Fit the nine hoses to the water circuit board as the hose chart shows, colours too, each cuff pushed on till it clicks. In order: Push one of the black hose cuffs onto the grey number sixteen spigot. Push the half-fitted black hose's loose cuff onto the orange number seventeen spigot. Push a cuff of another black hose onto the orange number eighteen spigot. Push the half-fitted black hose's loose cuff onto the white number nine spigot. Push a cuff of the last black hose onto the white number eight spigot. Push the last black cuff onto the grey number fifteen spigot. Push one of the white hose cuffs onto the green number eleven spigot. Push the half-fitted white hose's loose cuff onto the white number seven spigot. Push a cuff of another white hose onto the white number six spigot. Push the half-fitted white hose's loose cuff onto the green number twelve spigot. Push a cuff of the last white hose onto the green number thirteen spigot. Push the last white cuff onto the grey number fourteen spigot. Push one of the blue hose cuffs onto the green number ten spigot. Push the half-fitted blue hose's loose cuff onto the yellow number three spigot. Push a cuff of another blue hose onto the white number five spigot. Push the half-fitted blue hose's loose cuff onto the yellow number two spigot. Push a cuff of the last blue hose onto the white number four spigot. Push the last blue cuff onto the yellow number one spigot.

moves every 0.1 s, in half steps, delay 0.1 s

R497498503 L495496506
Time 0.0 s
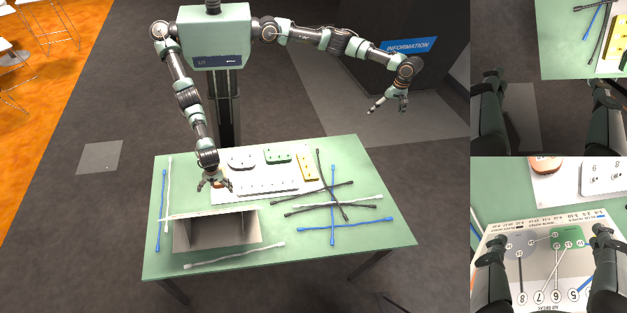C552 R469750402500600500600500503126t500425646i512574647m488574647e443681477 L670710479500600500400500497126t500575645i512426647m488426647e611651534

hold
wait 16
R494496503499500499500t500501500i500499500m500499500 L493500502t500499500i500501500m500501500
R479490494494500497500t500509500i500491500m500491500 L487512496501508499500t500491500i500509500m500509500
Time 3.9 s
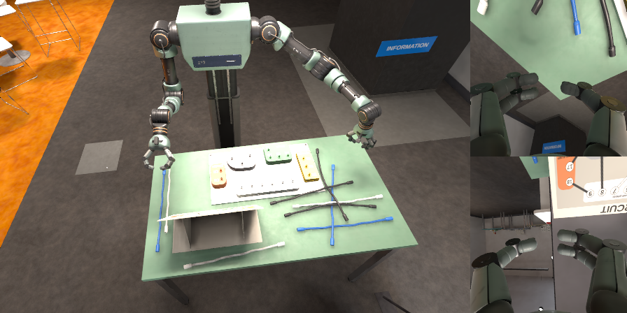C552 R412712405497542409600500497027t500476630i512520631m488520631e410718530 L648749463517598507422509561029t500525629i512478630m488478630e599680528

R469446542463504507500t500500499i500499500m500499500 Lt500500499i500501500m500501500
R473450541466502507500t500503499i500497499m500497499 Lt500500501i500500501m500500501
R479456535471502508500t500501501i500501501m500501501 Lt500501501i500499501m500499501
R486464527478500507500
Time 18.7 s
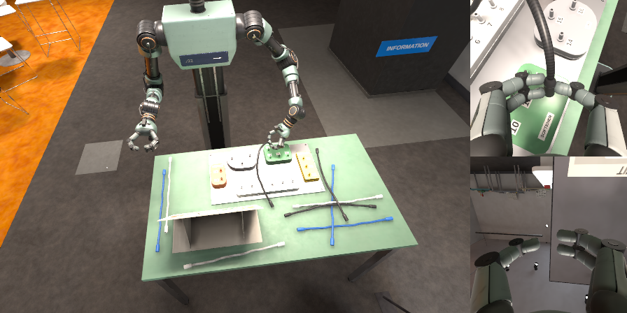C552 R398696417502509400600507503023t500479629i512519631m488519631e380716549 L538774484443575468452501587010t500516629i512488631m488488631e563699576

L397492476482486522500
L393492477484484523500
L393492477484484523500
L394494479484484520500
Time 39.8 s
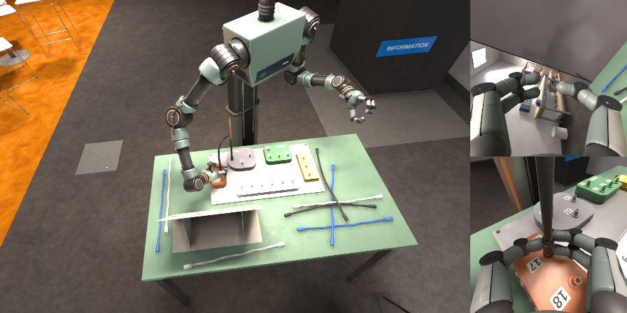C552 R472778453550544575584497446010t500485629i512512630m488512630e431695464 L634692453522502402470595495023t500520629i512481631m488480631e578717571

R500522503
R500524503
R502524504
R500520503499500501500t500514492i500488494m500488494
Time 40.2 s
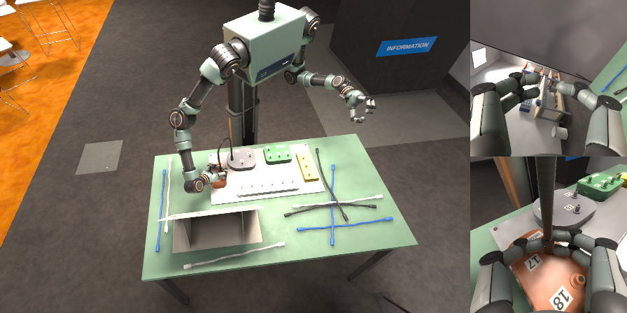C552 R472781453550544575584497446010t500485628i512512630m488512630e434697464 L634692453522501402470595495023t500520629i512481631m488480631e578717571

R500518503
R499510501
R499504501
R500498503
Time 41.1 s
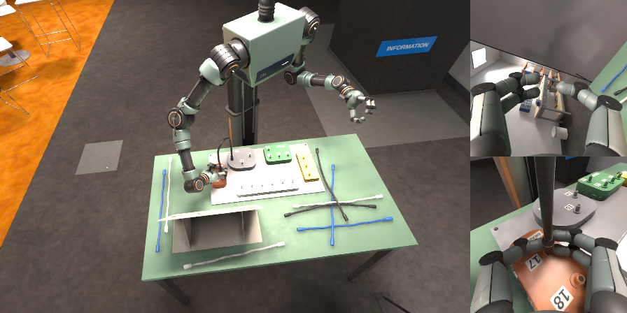C552 R472780453550545574584497446010t500485628i512512630m488513631e433697464 L634692452522502402470595495023t500520629i512481631m488480631e578717571

Rt500500499i500499500m500499500 L516544523515504495500
Rt500498500i500501500m500501500 L525564534524506492500
R500496503t500497500i500502500m500503500 L531572540525506491500
R494494495t500497500i500504499m500504500 L539582549531506490500
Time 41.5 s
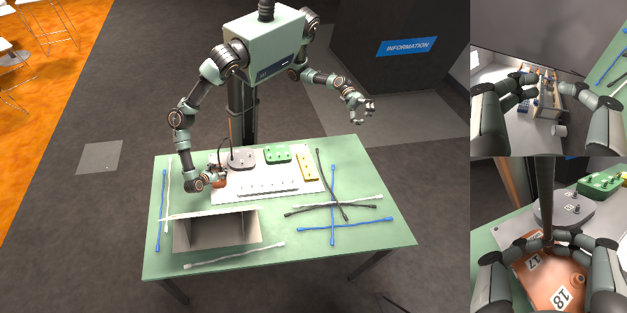C552 R472780453550545574584497446013t500484628i512513631m488513631e433697464 L636700456519510402473596505026t500522629i512479631m488479631e586715579

R487490482t500496500i500506499m500506500 L542586555535506489500
R480482463 L546588559538506489500
R482476451499500499500t500499501 L548584558536506490500
R518466446488498492500t500500501i500501501 L549580562536506490500
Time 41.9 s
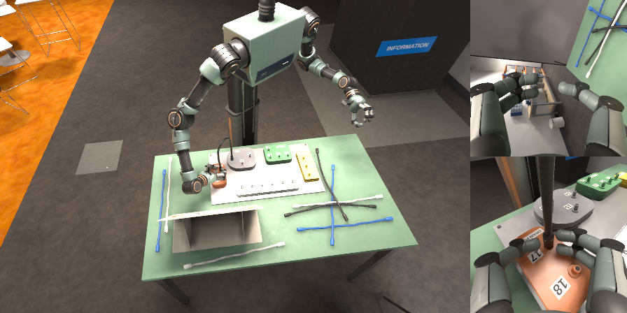C552 R470778450550545574584497446022t500480628i512518630m488518631e433696461 L645718466516531406482594528026t500522629i512479631m488479631e600707592

R555456447480498487500 L549578565536506490500
R582452453475498483500 L551576569536506490500
R590454461475498483500 L549572570535504492500
R595458465472500483500 L544564568532504494500
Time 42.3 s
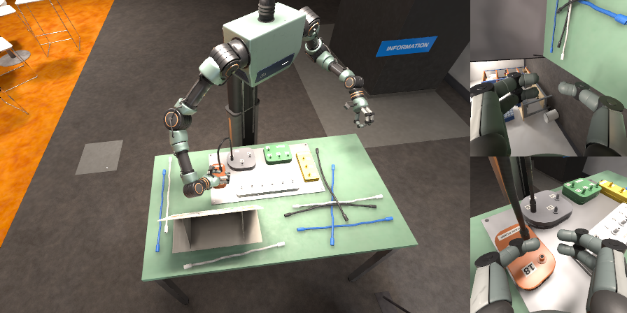C552 R478770438552549570584484448023t500480629i512520631m488520631e430692457 L655735479515553416490585552026t500522629i512479631m488479631e610698599

R596458466470502483500 L536554561530504495500
R595460468468506481500 L527540547522504496500
R598460471467506480500 L520530537517502496500
R595460474467508480500 L509516522
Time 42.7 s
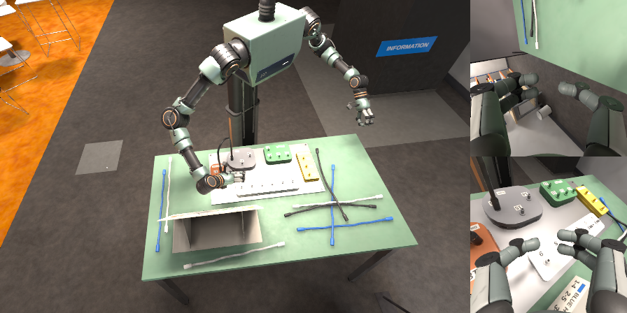C552 R498762431558556559581464453023t500480629i512519631m488520631e429689455 L663747491515568428495573568026t500522629i512479631m488479631e615693602

R592460474465508482500
R588458475465508482500 L497500503501500501500
R584458477468508481500 L499498501
R580458478468510481500
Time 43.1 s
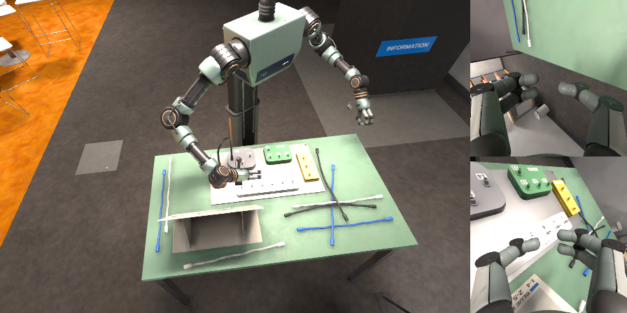C552 R518754424568560541573444461023t500480629i512519631m488520631e429689455 L665749494515571431496570571026t500522629i512479631m488479631e616692602

R577456479467512480500
R573452480468510479500
R569450482468510479500
R564448483468510479500
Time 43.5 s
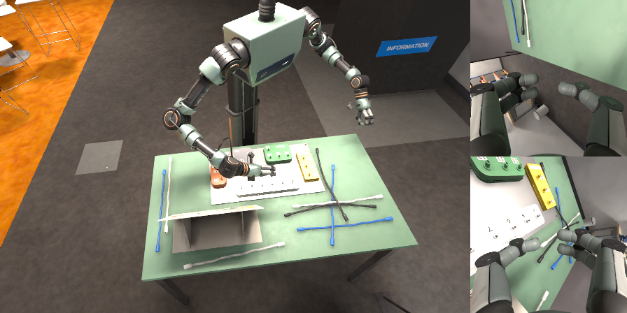C552 R534745419578558523562427471023t500480629i512519631m488520631e430691457 L665749494515571431495570571026t500522629i512479631m488479631e616692602

R562448483468512479500
R559444484468512479500
R556442486469512480500
R550440487469512480500
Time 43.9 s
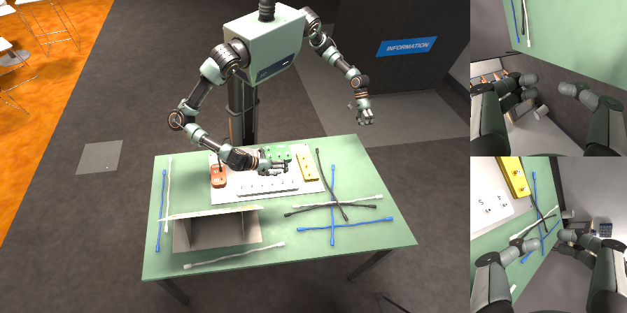C552 R548735415587549505549414485023t500480629i512519631m488520631e434696460 L665749494515571431495570571026t500522629i512479631m488479631e616692602

R550436487468512479500
R546436488469512480500
R543434488469514480500
R541430488468514481500
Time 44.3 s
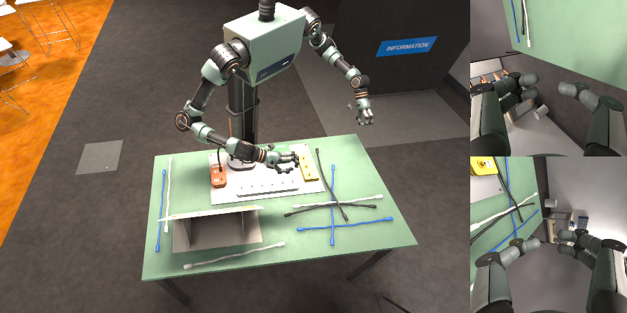C552 R558722411593536488536407501023t500480629i512519631m488520631e440703466 L665749494515571431495570571026t500522629i512479631m488479631e616692602

R539430487468516481500
R535430486471516481500
R535426486471516481500
R528432488473516486500
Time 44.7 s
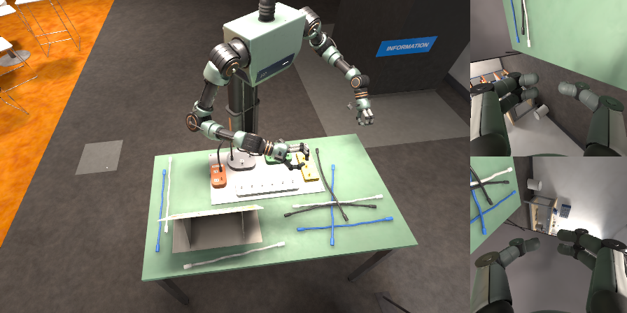C552 R567707408594519472525405519023t500480629i512519631m488520631e451711474 L665749494515571431495570571026t500522629i512479631m488479631e616692602

R525438488477516487500 L497498500
R517452491483512489500
R511462494486508492500
R506478497
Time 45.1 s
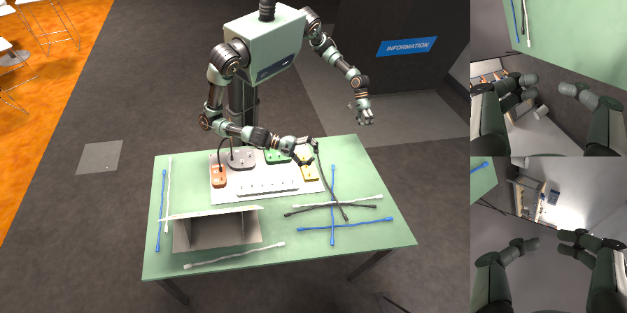C552 R572695405592505460519407533023t500480629i512519631m488520631e464716481 L665749494515571431495570571026t500522629i512479631m488479631e616692602

R500492500497502497500
hold
hold
hold
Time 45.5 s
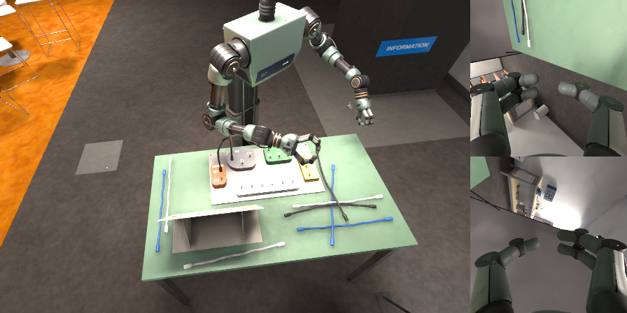C552 R573692404591501458518408536023t500480629i512519631m488520631e467717482 L665749494515571431495570571026t500522629i512479631m488479631e616692602

hold
R496500499
R493498499
hold
hold
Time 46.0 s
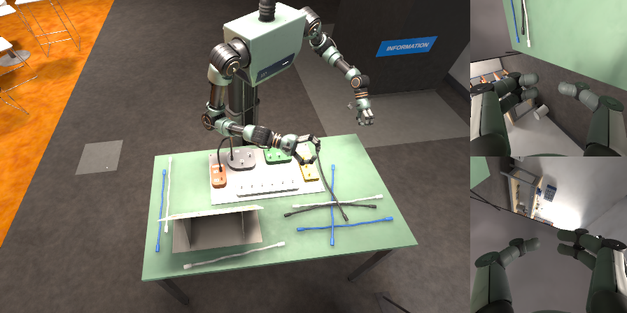C552 R573692404591501458518408536023t500480629i512519631m488520631e466716482 L665749494515571431495570571026t500522629i512479631m488479631e616692602

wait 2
B500500498
B500500492
B500500483
B500500473
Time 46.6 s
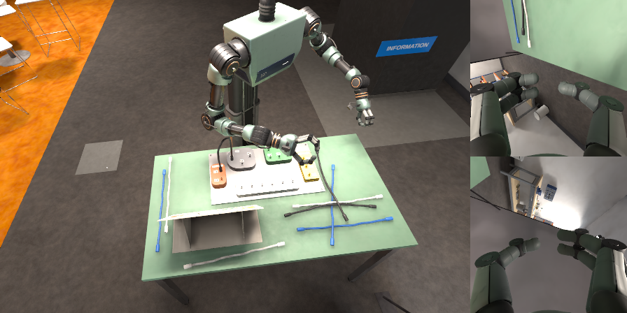C552 R572692404590501457518408536023t500480629i512519631m488520631e466716482 L665749493515571431496570571026t500522629i512479631m488479631e617692601

B501500464
B501500456
B501500448
B500500440
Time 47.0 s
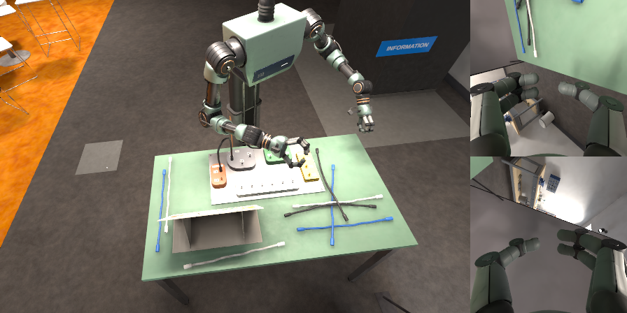C552 R560692399586501449521408534023t500480629i512519631m488520631e461716487 L660749479508571430503570571026t500522629i512479631m488479631e623692591

B500500433
B500500428
B501500423
B501500417
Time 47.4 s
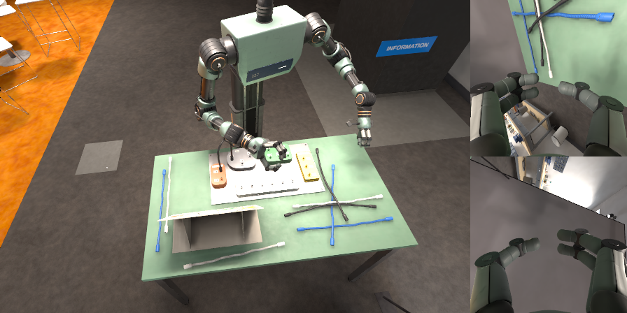C552 R535692394575501434527408529023t500480629i512519631m488520631e454716499 L648749455495571430516570570026t500522629i512479631m488479631e632692572

B501500416
B501500414
B501501414
R497498503 B500501412
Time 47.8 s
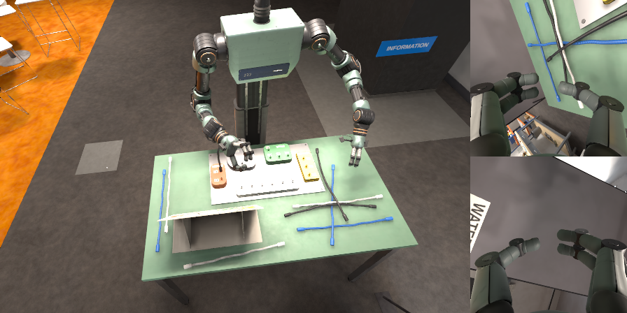C552 R502692394558501418533408522023t500480629i512519631m488520631e448716515 L626749426479571433532570564026t500522629i512479631m488479631e638692544

B500500416
B501499417
B501500421
B501500423
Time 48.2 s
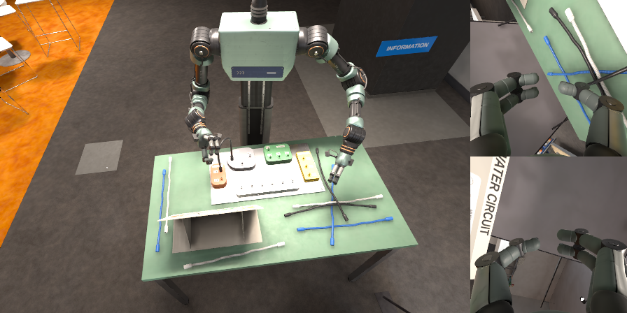C552 R469692403536501407537408514023t500480629i512519631m488520631e446716533 L598749404463571440546570554026t500522629i512479631m488479631e638692515

B500500430
B500500436
B500500443
B501500450
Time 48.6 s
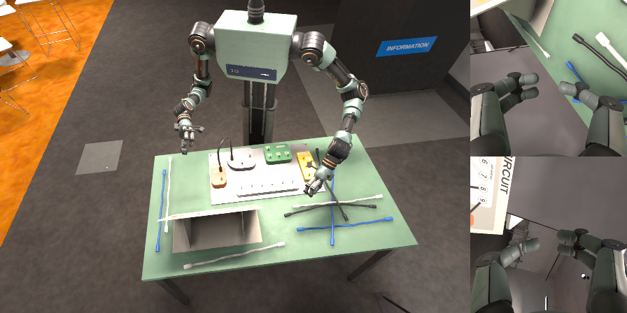C552 R444692416517501401539408506023t500480629i512519631m488520631e448716548 L570749390452571449556570544026t500522629i512479631m488479631e632692491

B501500460
B500500467
B500500478
B500500486
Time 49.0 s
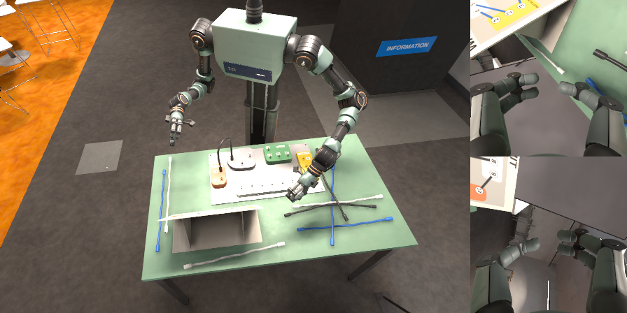C552 R430692426504501400540408501023t500480629i512519631m488520631e450716556 L552749385446571455561570537026t500522629i512479631m488479631e626692478

hold
hold
hold
hold
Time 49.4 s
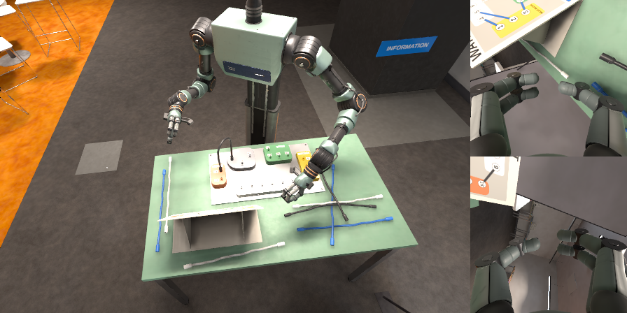C552 R427692428502501400540408500023t500480629i512519631m488520631e451716558 L549749385445571456562570535026t500522629i512479631m488479631e625692475

hold
hold
L520510502501502493500
L540522501502502486500
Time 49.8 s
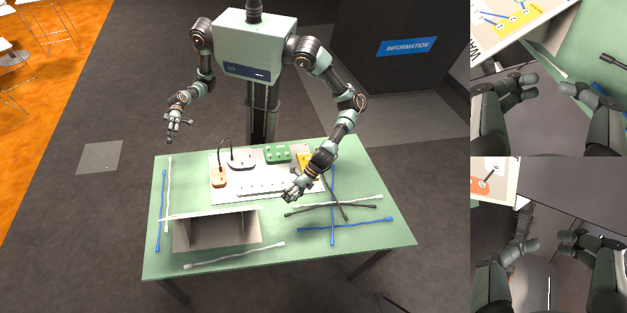C552 R427692428502501400540408500023t500480629i512519631m488520631e451716558 L549749385445571456562570535026t500522629i512479631m488479631e625692475

L558534499505504480500
L568540497508504477500
L581544498507504474500
L588548499507504471500
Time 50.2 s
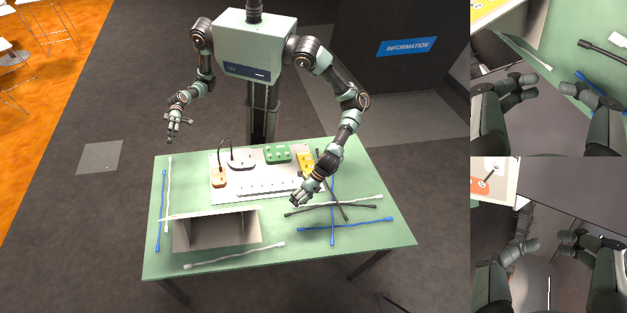C552 R428692428502501400540408500023t500480629i512519631m488520631e451716558 L562757384454580461573559536026t500522629i512479631m488479631e626690474

L591548502509506470500
L593546502509506470500
L595544503509504470500
L594542505507504471500
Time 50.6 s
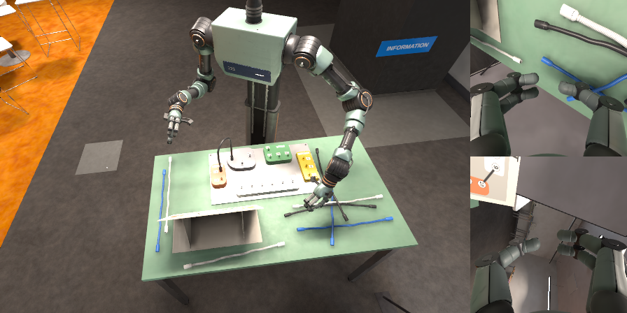C552 R428692428502501400540408500023t500480629i512519631m488520631e451716558 L581767384470590467584541535026t500522629i512479631m488479631e628688472

L592540506507504471500
L594538508509506473500
L595538509509506473500
L594536510509504473500
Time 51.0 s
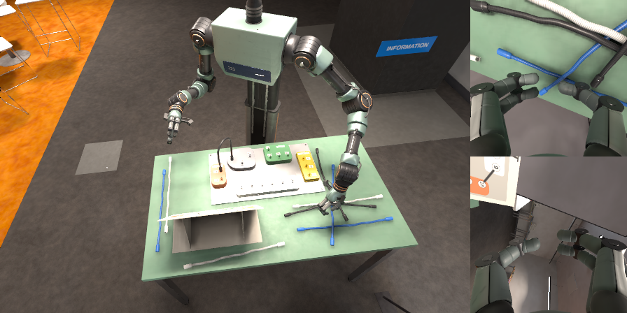C552 R428692428502501400540408500023t500480629i512519631m488520631e451716558 L601776384487596474592522534026t500522629i512479631m488479631e627688470

L587530509506504476500
L575524510506504479500
L560520509505502483500
L544514508504502487500
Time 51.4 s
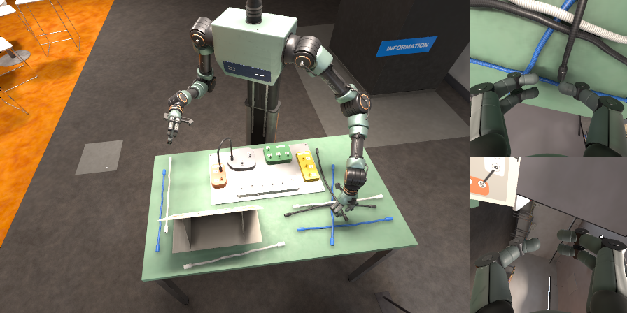C552 R428692428502501400540408500023t500480629i512519631m488520631e451716558 L619783386502598479595505532026t500522629i512479631m488479631e626689469

L524506506
hold
L499496501499500499500
L499496501
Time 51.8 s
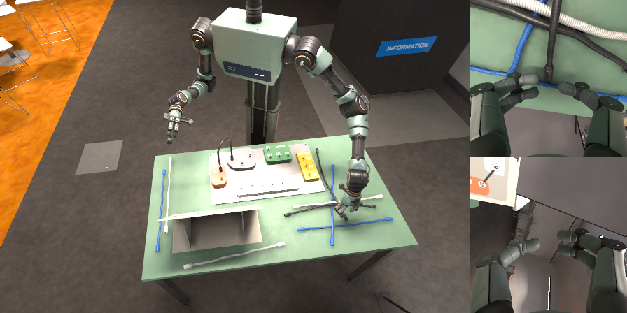C552 R428692428502501400540408500023t500480629i512519631m488520631e451716558 L623785386506598480595501531026t500522629i512479631m488479631e625690468

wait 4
L497496503
hold
hold
hold
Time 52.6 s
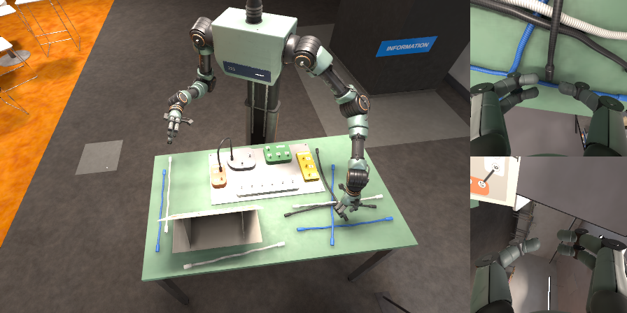C552 R428692428502501400540408500023t500480629i512519631m488520631e451716558 L623785386506598479595500531026t500522629i512479631m488479631e625690469

L501512501496498502500
L503526500493498505500
L500538500492496506500
L500538497490496507500
L500528497
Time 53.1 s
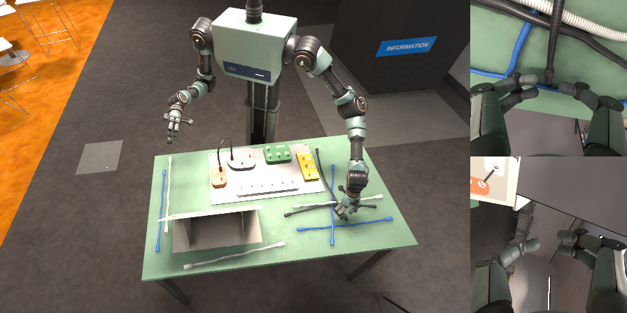C552 R428692428502501400540408500023t500480629i512519631m488520631e451716558 L623789386504597476595504532026t500522629i512479631m488479631e622693469

L503516500
L512506505
L523500513
L533496514
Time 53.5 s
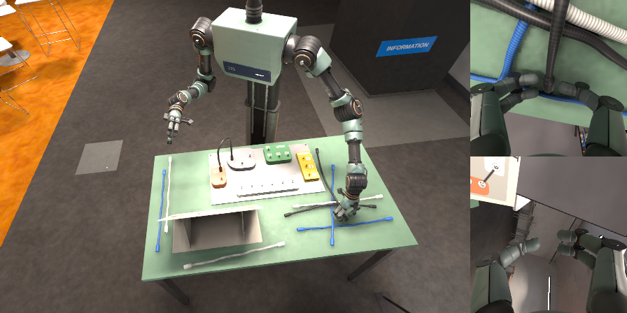C552 R428692428502501400540408500023t500480629i512519631m488520631e451716558 L624794385502596474594507533026t500522629i512479631m488479631e619695468

L532498513
L522504509
L509510505
L502510504
